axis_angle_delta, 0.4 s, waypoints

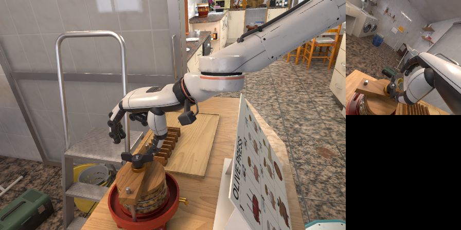R 790 384 219, 35 1 -94, 94 2 35, 71, tips 21 19 177, 34 112 178, 9 112 178, -14 57 94, -30 55 85. Base. Camera 481 781 555, 39 -79 -47, -91 -40 -7

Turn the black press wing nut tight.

position: -0.6 1.8 -0.1; rotation: 0.44 0.07 -0.89 0.1; gripper: 7.2; thumb: 0.2 0.0 0.0; middle: 0.0 0.0 0.0; ring: 0.0 0.0 -0.1; little: 0.0 0.0 0.0
base: 0.0 0.0 0.0
